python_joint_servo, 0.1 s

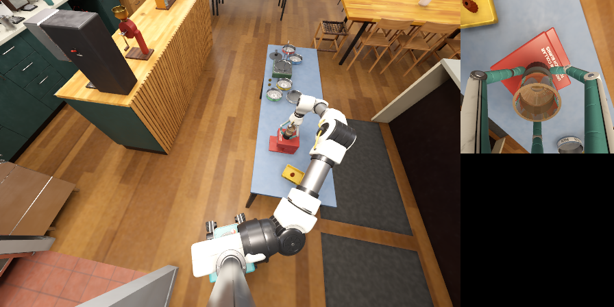R joints -53 141 -8 60 -18 58 146, 598 -555 160, 0 0 -100, 99 11 0, 55, tips 0 -33 198, 29 18 199, -29 17 199. Torso joints 381. Base. Camera 60 -25 1087, 45 -10 -89, -21 -98 -1
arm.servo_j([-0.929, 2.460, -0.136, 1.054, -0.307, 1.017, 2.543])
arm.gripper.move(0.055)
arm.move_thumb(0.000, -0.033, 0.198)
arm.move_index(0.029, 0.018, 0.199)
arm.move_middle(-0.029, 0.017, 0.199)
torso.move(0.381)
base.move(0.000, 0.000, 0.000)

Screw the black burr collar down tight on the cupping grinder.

arm.servo_j([-0.930, 2.450, -0.116, 1.049, -0.331, 1.025, 2.443])
arm.gripper.move(0.057)
arm.move_thumb(0.000, -0.035, 0.198)
arm.move_middle(-0.030, 0.018, 0.199)
